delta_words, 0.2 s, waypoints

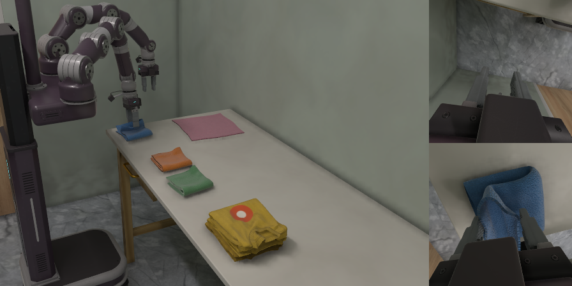R -361 818 1967, 9 99 -14, 49 -17 -85, 63. L -318 728 2221, -1 100 -1, -86 -1 -51, 39. Base. Camera 1648, 1 42 91, 100 -3 0

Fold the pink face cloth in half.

R left 6 away 8 tipaway 4 tipleft 3 open 13 L right 0 B500500500
